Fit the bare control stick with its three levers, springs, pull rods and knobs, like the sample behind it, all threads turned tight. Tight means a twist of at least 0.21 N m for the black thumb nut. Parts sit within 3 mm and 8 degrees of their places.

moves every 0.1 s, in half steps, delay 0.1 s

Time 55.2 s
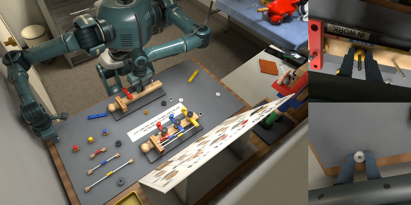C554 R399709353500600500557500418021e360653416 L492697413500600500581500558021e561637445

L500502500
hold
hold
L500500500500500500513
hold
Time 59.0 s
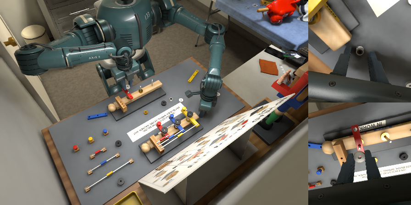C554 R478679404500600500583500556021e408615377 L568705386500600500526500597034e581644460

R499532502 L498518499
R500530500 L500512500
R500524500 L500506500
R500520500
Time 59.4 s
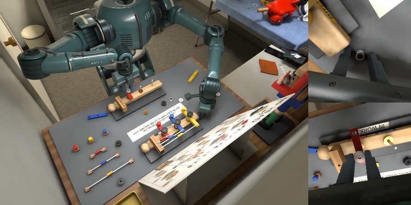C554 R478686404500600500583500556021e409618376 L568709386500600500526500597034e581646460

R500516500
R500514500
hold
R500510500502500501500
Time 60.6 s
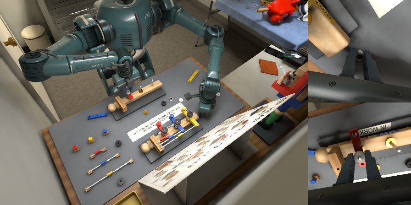C554 R478688404500600500583500556021e410620375 L568709386500600500526500597015e581646460

hold
hold
hold
hold
R501502498
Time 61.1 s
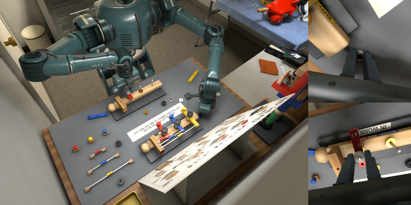C554 R478688404500600500583500556021e410620375 L568709386500600500526500597015e581646460

R501494498
R502496499
R502504501
R500512500
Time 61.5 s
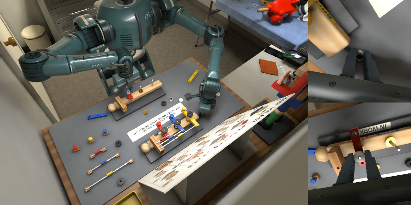C554 R478688404500600500583500556021e410620375 L568709386500600500526500597015e581646460

R498512499e502498501
hold
R498512499
hold
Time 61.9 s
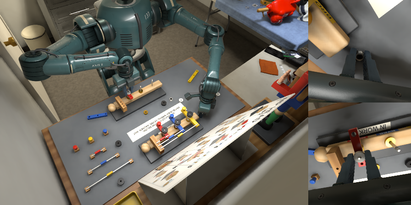C554 R478688404500600500583500556021e410619375 L568709386500600499526500597015e581646460

hold
R498502499
R498494499
R498496499
R500502500
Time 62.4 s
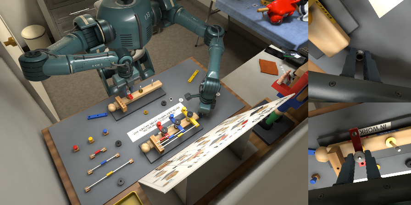C554 R478688404500600500583500556021e410619376 L568709386500600500526500597015e581646460

R500506500
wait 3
R500502500
R499504502
R500508500
R500512500
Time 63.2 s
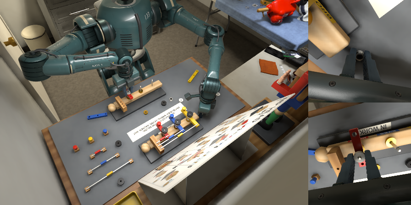C554 R478688404500600500583500556021e410619375 L568709386500600500526500597015e581646460

hold
hold
hold
R500500500500500500513
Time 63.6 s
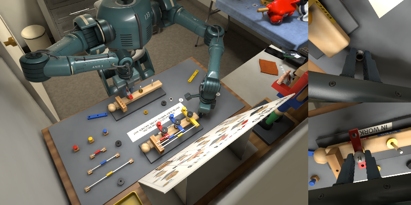C554 R478690404500600500583500556021e410620375 L568709386500600500526500597015e581646460

hold
hold
hold
R500498500 L500498500
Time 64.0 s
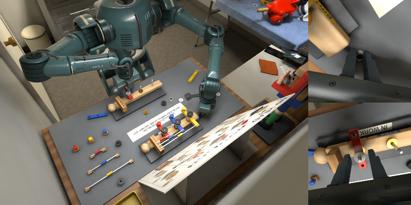C554 R478690404500600500583500557034e410620375 L568709386500600500526500597015e581646460

R500482500 L500482500
R498462499 L500460500
R480452490500486500500 L498434501
R456452474500470500500 L491414503500502500500
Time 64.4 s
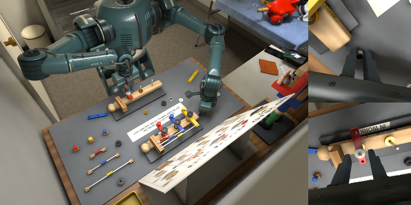C554 R477685403500600500582500557034e409619376 L568703386500600499526501597015e581644460

R432472461500452500500 L467412511502510501500
R418496454500440500500 L441420522502518501500
R412518453499432502500 L425436528501522498500e499462504
R412532451498426501500 L416446531500524500500e496464501
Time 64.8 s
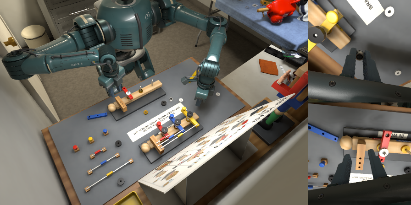C554 R463680395501600500556499583034e391625382 L559685389500600500535500594015e581636461

R416542452498424501500 L409464533502526501500
R421550456499426502500 L404478536502528501500
R439564465499434502500 L402488535500528500500
R459574475498442499500 L402492535500528500500
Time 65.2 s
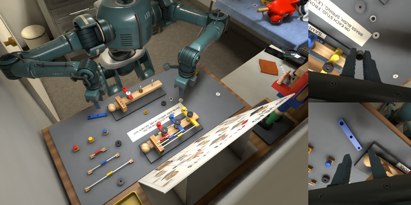C554 R445690386500600501505499600034e373639395 L539678396500600500552500585015e580630460

R477568487498456499500 L399494537500528500500
R490552493499472502500 L399494537501528502500
R497530497499486502500 L402494535501526502500
L402496533500524500500
